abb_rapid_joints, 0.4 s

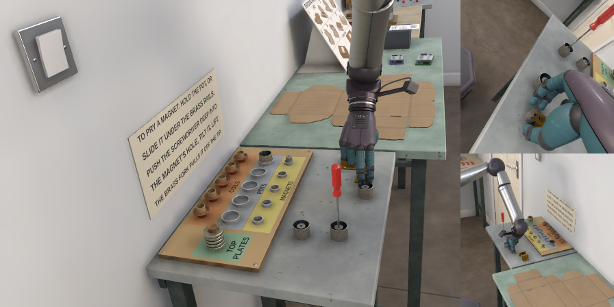R joints 9 74 -34 86 -113 -76 9, 441 -145 10, -1 1 -100, -9 100 1, 30, tips 15 25 125, 24 69 126, 6 70 125, -10 40 66, -22 39 60. Torso joints 787. Base. Camera 242 772 554, 46 -77 -44, -88 -44 -15
MoveAbsJ [8.6,73.7,-33.8,86.1,-113.5,-75.7,9.5], vmax, fine, tool0;
g_MoveTo 29.5;
Set_thumb [15.4,24.8,124.5];
Set_index [23.7,69.2,126.0];
Set_middle [6.3,69.6,125.5];
Set_ring [-9.9,40.3,66.4];
Set_little [-21.5,39.0,60.1];
Set_torso [787.1];
Set_base [0.0,0.0,0.0];

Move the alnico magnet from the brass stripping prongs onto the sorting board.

g_MoveTo 14.5;
Set_thumb [15.5,32.3,124.5];
Set_index [23.7,60.6,125.5];
Set_middle [6.3,63.1,125.0];
Set_ring [-9.9,40.3,65.4];
Set_little [-21.5,39.0,59.1];
Set_base [0.2,0.0,0.0];
